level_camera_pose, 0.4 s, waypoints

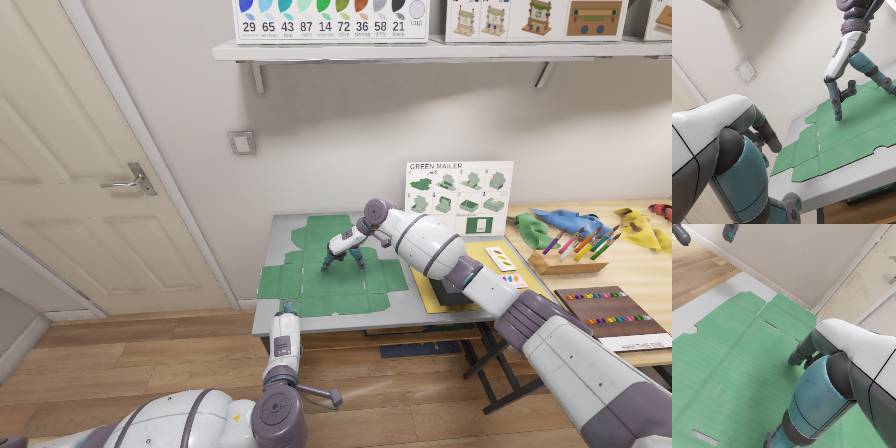R 22 694 536, -1 100 -4, -100 -1 -6, 83, tips 21 -14 152, 22 125 154, 8 54 93. L -120 639 289, -13 85 51, 20 53 -83, 39, tips 22 -17 145, 22 -99 146, 8 -54 93. Base. Camera 1523, 0 67 74, 100 0 0
R506674384499600496400499494083t500500500i500500500m500500500 L470660322487585551520553417039t500500500i500500500m500500500 B500500500

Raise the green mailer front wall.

R505676384499600496400499494084i500504498
